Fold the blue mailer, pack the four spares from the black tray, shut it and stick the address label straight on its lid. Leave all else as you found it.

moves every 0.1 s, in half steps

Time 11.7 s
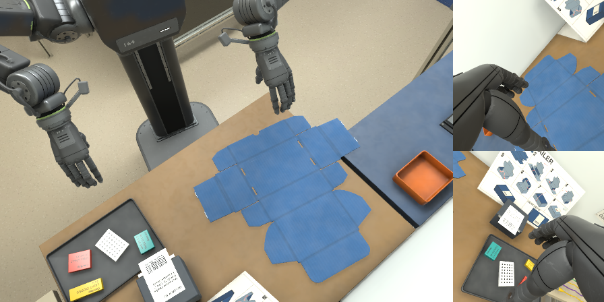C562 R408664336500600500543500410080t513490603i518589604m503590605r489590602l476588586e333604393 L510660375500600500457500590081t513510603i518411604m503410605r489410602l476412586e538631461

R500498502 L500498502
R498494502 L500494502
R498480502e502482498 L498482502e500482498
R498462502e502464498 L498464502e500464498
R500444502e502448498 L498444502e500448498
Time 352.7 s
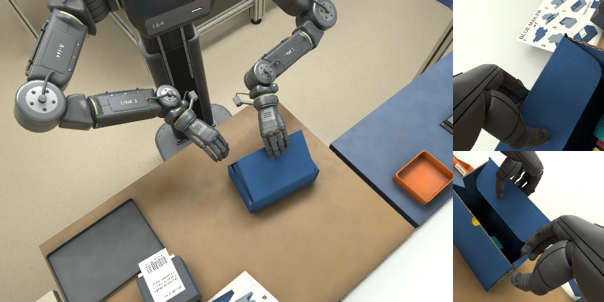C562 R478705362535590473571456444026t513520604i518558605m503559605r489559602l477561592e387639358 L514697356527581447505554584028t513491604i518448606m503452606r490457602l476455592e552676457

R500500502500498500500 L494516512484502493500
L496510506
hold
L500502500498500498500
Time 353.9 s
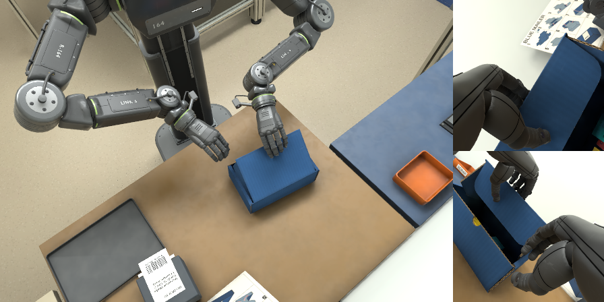C562 R478705362535590473571456445026t513520604i518558605m503559605r489559602l477561592e386639358 L514698357528577443507558581028t513491604i518448606m503452606r490457602l476455592e551679460

hold
hold
L500512508490500494500t500498500i500503499
L499524518480500489500t500499500i500501500
L497534524t500501500i500499500
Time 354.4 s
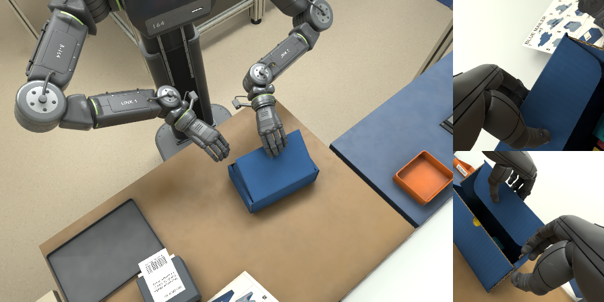C562 R478705362535590473571456445026t513520604i518558605m503559605r489559602l477561592e386639358 L513699358530574440508561579028t514491604i518448606m503452606r490457602l476455592e550681462

L495536526492502494500i500499500m500499500r500499500l500499500
L495532522506502504500t499502500i500500499m500498500r500497500l500497500
L497526518518500509500t499502500i500500499m500497500r500496500l500496500
L499516514527500513500t498504499i500498499m500495499r500494500l500495500
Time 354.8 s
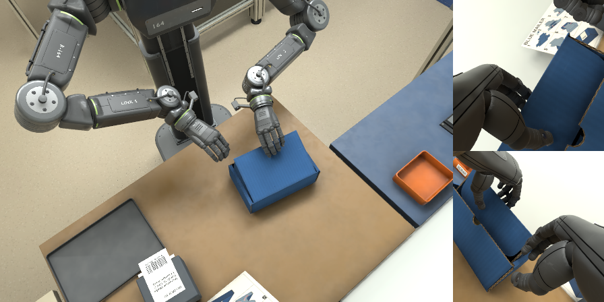C562 R478705362535590473571456445026t513520604i518558605m503559605r489559602l477561592e386639358 L513705361530574439508561579036t515494604i518443606m503449606r490455602l476453592e549683465

L498510512531500515500t498506500i500487499m500488499r500485500l499486500e519472481
Re478532509 L500504510524500511500t497510499i499481498m501475498r500475500l501481501e517474483
Re457564520 Lt497514499i499475497m501478499r500471500l500476500
Re445590532 Lt499510499i499477496m500481499r500478500l500478497
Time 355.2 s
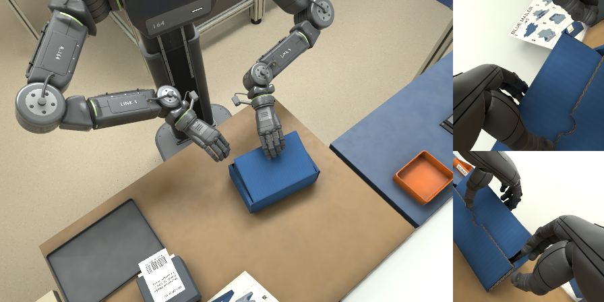C562 R478705362535590474571456445026t513520604i518558605m503559605r489559602l477561592e384643359 L513707363525583450504550586067t512505604i517424605m504428605r490431603l476433593e551680463

Re444594538 Lt500503500i500483497m500492500l501486496
Re450594544 Lt501496501i501497500m500496501r500495500l501493497
Re456594550 Li501501501m500501501r500496500l500495498
Re464594556 Lt500484503i500500499m500506500
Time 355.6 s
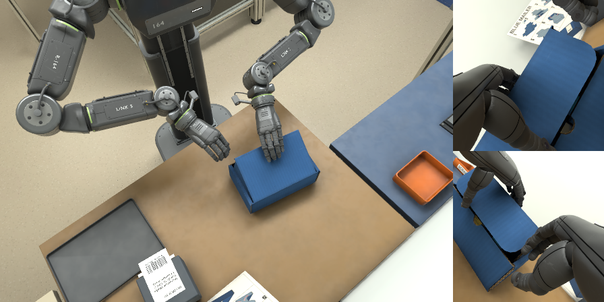C562 R478705362535590474571457445026t513520604i518558605m503559605r489559602l477561592e376658365 L513706363525584451504550587081t513508604i518411603m503418605r490419602l477421590e552680463

Re470592559 Lt501470503i500505501m500512500
Re477590563 Lt501456498i499513502m501516499l500498499
Re485590569 Lt501467498i500512503m501516499
Re491590574 Lt500482495i500511504m501516498r500503500l500501501
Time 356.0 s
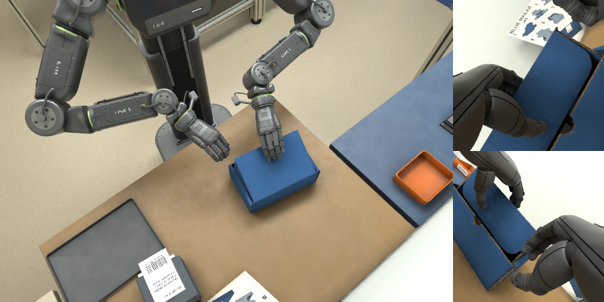C562 R478705362535590474571457445026t513520604i518558605m503559605r489559602l477561592e371673375 L512706363525584451504550587041t514476606i517420604m503426605r489417602l477418589e552680463

R500498502e497588580 Lt500484492i500519500m500525497r500509500l500506503
R481498487498502494500e481564575 L500500504506500504500t499493496i500513500m500521499r500514500l500511503
R450498456493504486500 L500502506518500509500t497500499i500505499m500516499r500517500l500516502
R421498427491506478500 L500504508529500515500t497503500i501497500r500516500l500515501
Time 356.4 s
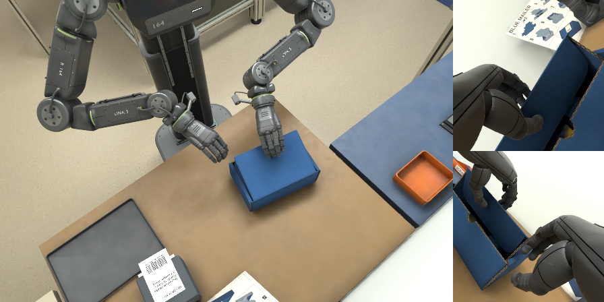C562 R476705360537589473570455445026t513520604i518558605m503559605r489559602l477561592e368683387 L512706363523585453503547588026t514473603i517432605m503437606r490430602l477429592e552679463

R404496412489508472500 L498506508535500517500t499501500i500498500m501509498l500510500
R400496408491508470500 L498508510535500517500t499500500i500499500
R400494408489508470500 L499512514531500515500t499499500i500499500m501508499
R400496408489508470500 L497516516524500511500t499499500
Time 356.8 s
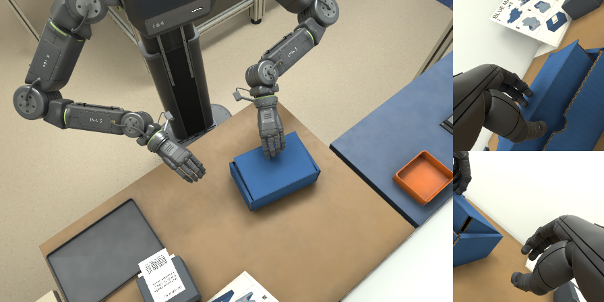C562 R460704345549581467559441445026t513520604i518558605m503559605r489559602l477561592e353677393 L512708365515594470500531595035t514481605i517429606m503438606r490441602l477439592e554675459

R400496408489508472500 L497520516520500509500i500498500
R400498408491506472500 L497524514516500507500i500499500
R400496406491508472500 L499526514512500508500t499520500i500492500m500486500r500479500l500487500
R400498406491508470500 L498526510508500504500t499509500i500506500m500489499r500492500l500492500
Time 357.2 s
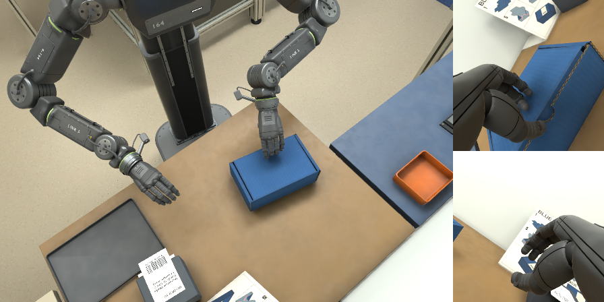C562 R445703329560570461547430447026t513520604i518558605m503559605r489559602l477561592e348678402 L511712367510597479499521598035t513482605i518426606m503442606r489437603l476436593e554675459

R398498408489508470500 L500522508t500512500i500501500m500484499r500490499l501489499
R406506408491508472500 L500518504t500509499i500498499m500482498r500493499l501492498
R420516407491508474500 L500512502t500511500i500490500m500483499r500489499l500490497
R448534412493508480500 Li500489499m500491500r500491500l500493497
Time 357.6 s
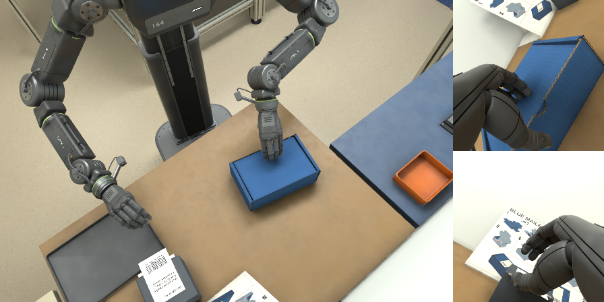C562 R429703314568558455534421449026t513520604i518558605m503559605r489559602l477561592e352684405 L511714369510598481499520598062t513497605i517425606m503420604r489423602l477422591e554676460

R483552423 Li501491499m500499501r500496500
R506554444 Li501495499
R513536469 Lm500502501
Li501500500m500502501
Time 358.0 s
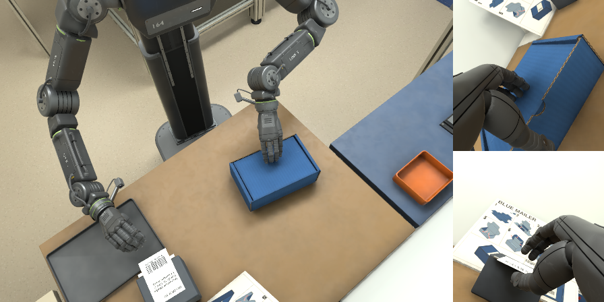C562 R427711303571553453528418450026t513520604i518558605m503559605r489559602l477561592e362689400 L511715368510598480499520598073t512502605i518415605m503418605r489419602l478422590e553676460

Li500503501
Li500504501m500502501
R502498502500500500500
R502500498 Li499503500m500503501
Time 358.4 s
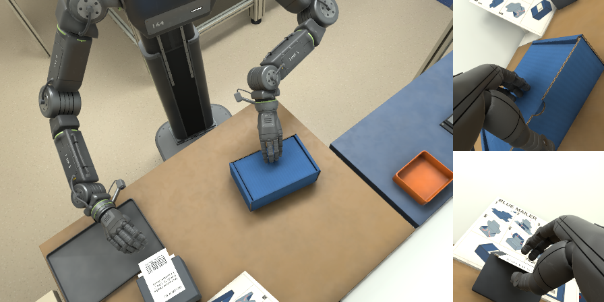C562 R428711303570553453528418450026t513520604i518558605m503559605r489559602l477561592e362689400 L511715368510598480499520598072t512502605i518417605m503418605r489419602l477421590e553676460

R509504488 L500502502
R517508475 L502498502i499503500m500503501
R523508467 L502496502i500502500m500504501
R523508467 L502494502
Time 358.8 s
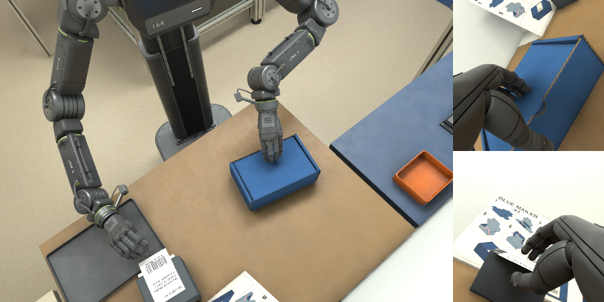C562 R430713298570553453528418450026t513520604i518558605m503559605r489559602l477561592e366689396 L511714368510598481499519598070t512502605i517420605m503419605r489419602l477421590e554676460

R519504469 L500490502m500504501
R517502475 L500482504i500499500
R515502477 L502462504500502502500m500501500
R513502479 L504446502m500498499e518472491
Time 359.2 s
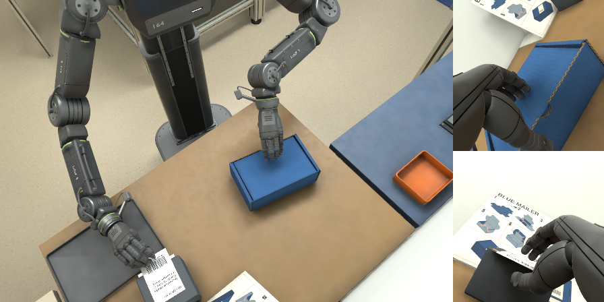C562 R433714294571553453528418450026t513520604i518558605m503559605r489559602l477561592e370689392 L511711368509598481499519598068t512502605i517420605m503422606r489419602l477421590e554675459

R509500486 L504452502
L502470502500502500500
Lm500499500
hold
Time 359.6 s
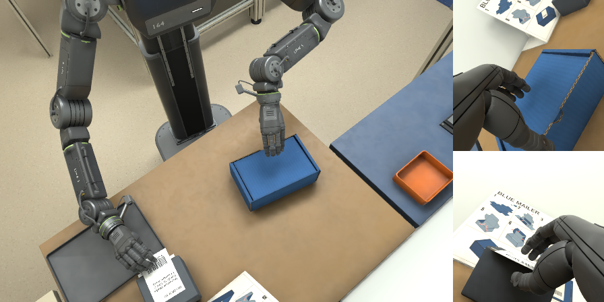C562 R434714292570553453528418450026t513520604i518558605m503559605r489559602l477561592e373689390 L512706368509598481500519598070t512502605i517419605m503420605r489419602l477420590e556672458

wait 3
L502500502
L504500502
hold
hold
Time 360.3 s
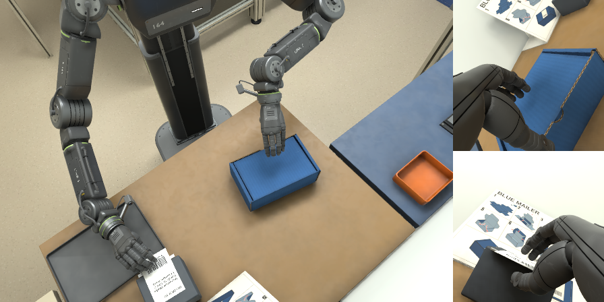C562 R434714292570553453528418450026t513520604i518558605m503559605r489559602l477561592e373689390 L512706368509598481500519598070t512502605i517419605m503420605r489419602l477420590e556671458

hold
Rt499502500i500498500m500497500r500498500l500497500 L528488503496512502500t500499500i500504500m500503500r500502500l500503501
Rt499504500i500496500m500495500r500496500l500495500 L558478504492524506500t500497500i500506500m500505500r500505500l500505502
Rm500495500r500496500 L584470505490534508500l500506501
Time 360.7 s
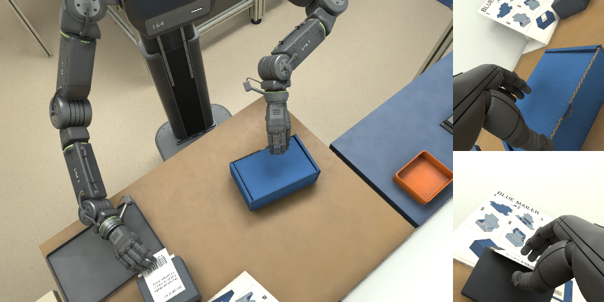C562 R434714292570553453528418450021t512522604i518556605m503555605r489556602l477557592e373689390 L517704368506598479507521598064t513500605i517424605m503423605r489422602l478425592e559669461

Rt500504500i500496500m500495499r500496500l500495500 L592470506488540510500t500497500i500506500m500505500r500505500l499505500
Rt500503500i500496500m500495499r500495500l500495500 L596470504488540510500t500497500i500506500m500505500r500505500
Rt500503500i500496500m500495500l500495500 L596472504486540511500i500506500m500505500r500505500l499504500
Rt500503500i500496500m500496500r500495500l500494500 L598472502486540511500t500497500i500506500m500505500r500505500l500506500
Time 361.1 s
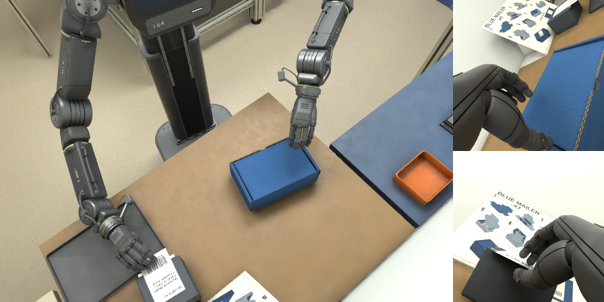C562 R434714292570553453528418450012t512526604i518551605m503550605r489551602l477552592e373689390 L532700369495596473528527592055t513497605i517431605m503429605r489428602l477430592e566657471

Rt500503500i500496500m500496500r500495500l500494500 L598470500486538511500i500505500m500505500r500505500l500506500
Rt500503500i500496500m500500501r500495500l500494500 L600468500486538511500t500497500i500505500m500505500r500505500l500505500
Rt500503500i500495500m500501500r501500500l500495500 L594470498486536511500i500505500m500505500r500505500l500505500
Rt500504500i500495500m500501500 L564476499488528508500t500497500i500505500m500505500r500505500l500506500
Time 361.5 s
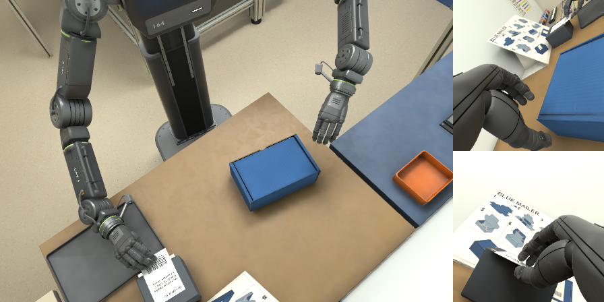C562 R434714292570553453528418450006t513529604i518547605m503549605r489550603l477545592e372689390 L548696368484594470545535582046t513494605i517437605m503435605r489434602l477438592e568652473

Rt500504500i500495500 L532486501t500497500i500505500m500505500r500505500l500505500
Rt500504500i500496500 Lt500497500i500504500m500505500r500505500l500505500
Rt500503499i500499499m500499499r500499500 Lt500496500i500504500m500505500r500505500l500505500
Rt501508497i500496498m500497499l500498499 Lt500496500i500504500m500505500r500505500l500505500
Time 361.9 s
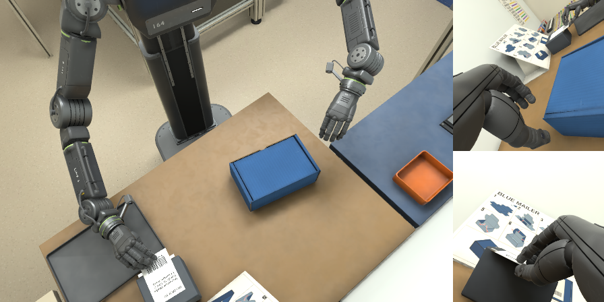C562 R434714292570553453528418450003t513531605i518544606m503549605r490550602l477545592e372689390 L550695368481593468548537579037t513490605i517442605m503441605r489440602l477444592e567654473

Rt502513495i499494497m500496499r500498499 Lt500495500i500504500m500505500r500505500l500505500
Rt502513495i499493497m500496499r500498499 Lt500494500i500504500m500505500r500505500l500505500
Rt501513495m500495498r500498499 Lt500493500i500504500m500505500r500505500l500505500
Lt500493500i500505500m500506500r500505500l500505500
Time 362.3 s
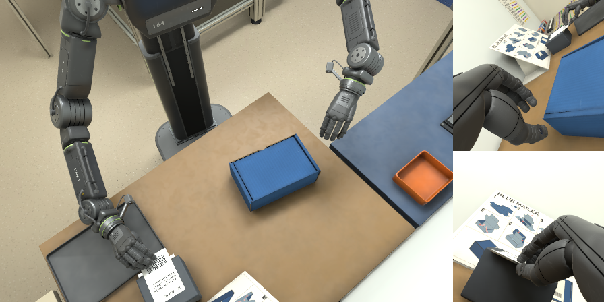C562 R434713292570553452528418450000t513533604i517543605m503548605r490549602l476544592e372689390 L550695368481593468548537579025t513484605i517447605m503447606r489446602l476450592e568654473

Rl501498499 L496498500t500493500i500505500m500506500r500505500l501505500
Lt500493500i500505500m500506500r500505500l501505500
Lt500493500i500505500m500506500r500506500
Lt500493500i500505500m500506500r500506500
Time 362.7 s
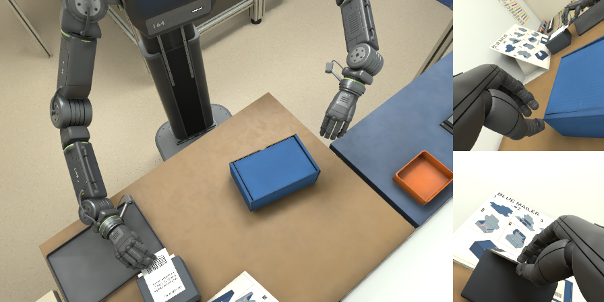C562 R434713292570553452528418451000t512533604i517543605m503548605r490549602l476544592e373689390 L550695368481593468548537579010t513476605i517453605m503454606r489452602l477455592e568654473

Lt500493500i500505500m500505500r500506500l500501500
Lt500493500i500505500r500505500
R500496500 Lt500493500
R500490500 Lt500493499
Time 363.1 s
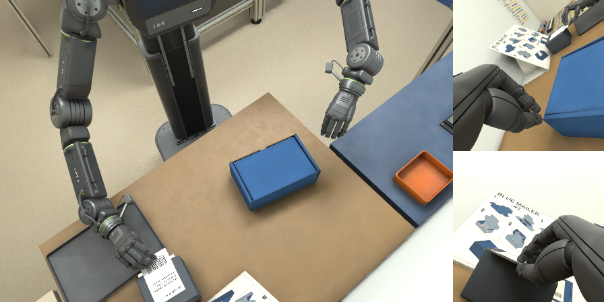C562 R434713292570553453528418450000t512533603i517543605m503548605r490548602l477544592e373689390 L550695368481593468548537579000t513468605i517457606m503458606r489458603l477456592e567654473

R502478498 Lt500495498i500503499m500502499
R502468496 Lt501491497i500505498
R502456496 Lt501487495i499508497m500504498
R502446496t501510497i500492497 Lt501495499i500504499m500501500
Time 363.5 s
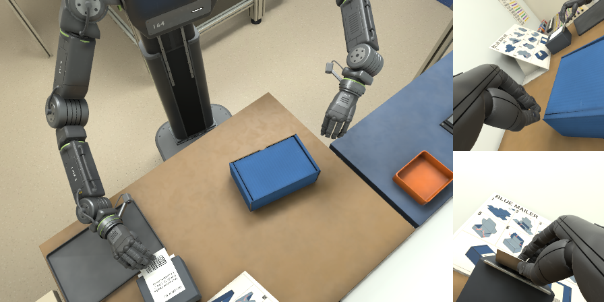C562 R434708291570553453528418450000t513535603i517543605m503545604r490548601l477543591e370687389 L550695368481593468548537579000t512464604i517457606m503459605r489458602l477456592e567654473

R500434498t501509497l500501500 Li500503499
R500422500 Lt501497499
R513412513 Lt501497499i500502499
R539406532
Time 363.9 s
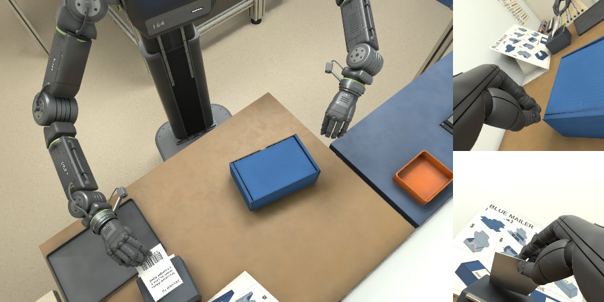C562 R435696292570554453528418450000t513535603i519543605m503546604r490548601l477544591e365683388 L549695368481593468548537579000t512466605i518459605m503459605r489458602l477456592e568654473

R566414555 Lt500497499
R589434576500502500500
R600458590
R606480596498504498500i498491496m501497499l500501500
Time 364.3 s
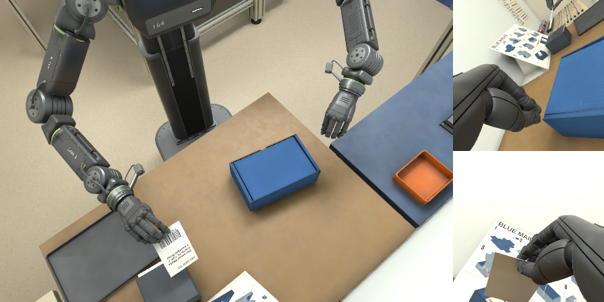C562 R450686303569554452528418449000t513535603i519543605m503546604r490548601l477544591e361681389 L550695368481593468548537579000t512467605i518460605m503459605r489458602l477456592e567654473

R606492598498504498500e541546524
R606500598500506498500e551550526 Li500499500
R606500598500506500500e559548526
R606500600500506500500e569554529
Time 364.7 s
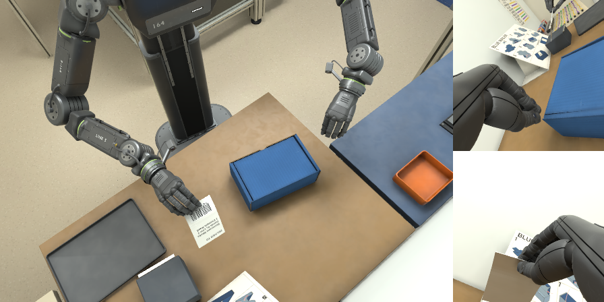C562 R467686319568553449526418449000t513535603i517543605m504546604r490548601l477545591e368689394 L550695368481593468548537579000t512467605i518459605m503459605r489458602l477456592e567654473

R608500600e579554533
R606500598500504500500e586552537
R606502598500504500500e594550542
R606502598500506500500e600546548
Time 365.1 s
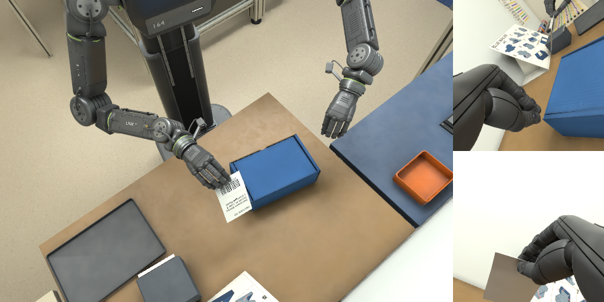C562 R485686334566554447525418448000t513535603i517543605m504546604r490548601l477545591e382698400 L550695368481593468548537579000t512467605i518459605m503459605r489458602l477456592e567653473

R606504594e602540552
R602506584500504498500e602532554
R599510572e596522542
R595516560e585510525
